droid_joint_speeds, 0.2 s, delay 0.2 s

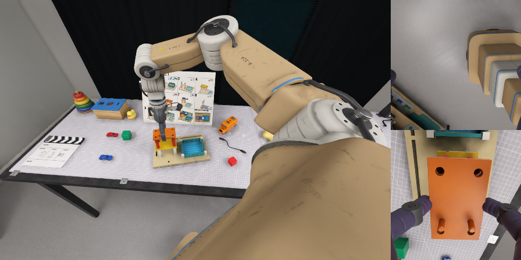R joints 105 31 -120 76 -71 17 -4, 466 -321 910, 0 0 -100, -76 65 0, 51, tips 0 -33 145, 0 35 146. L joints 145 31 -135 86 -84 45 -142, 405 356 1135, 0 0 -100, 0 -100 0, 126, tips 0 75 146, 0 -74 147. Torso joints 504. Base. Head -50 45. Camera 74 -62 1376, 45 -54 -71, -77 -64 0

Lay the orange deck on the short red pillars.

[-0.01, -0.01, -0.01, -0.03, 0.00, 0.03, -0.05, 0.72, 0.000, 0.000, 0.000, 0.000, 0.000, 0.000, 0.00, 0.00, 0.00, 0.00, 0.00, 0.00, 0.00, 0.00, 0.000, 0.000, 0.000, 0.000, 0.000, 0.000, 0.000, 0.000, 0.000, 0.00, 0.00, 0.00]
